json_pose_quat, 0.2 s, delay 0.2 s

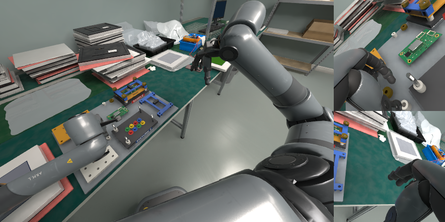R 504 -291 264, 0 0 -100, 100 0 0, 96, tips 17 -13 122, 29 106 123, 6 107 125, -18 107 121. L 467 178 77, 6 2 -100, -92 -39 -6, 17, tips 17 -23 123, 26 -69 125, 6 -44 75, -13 -40 67. Base. Camera 124 -23 526, 63 -19 -75, -29 -96 0
{"right": {"position": [0.504, -0.291, 0.264], "rotation": [0.001, -0.707, -0.707, 0.000], "gripper": 0.096, "thumb": [0.017, -0.013, 0.122], "index": [0.029, 0.106, 0.123], "middle": [0.006, 0.107, 0.125], "ring": [-0.018, 0.107, 0.121]}, "left": {"position": [0.467, 0.178, 0.077], "rotation": [0.026, -0.834, 0.551, -0.019], "gripper": 0.017, "thumb": [0.017, -0.023, 0.123], "index": [0.026, -0.069, 0.125], "middle": [0.006, -0.044, 0.075], "ring": [-0.013, -0.040, 0.067]}, "base": [0.000, 0.000, 0.000]}

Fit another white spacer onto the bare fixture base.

{"left": {"position": [0.459, 0.183, 0.051], "rotation": [0.026, -0.844, 0.535, -0.015], "index": [0.026, -0.070, 0.124]}}
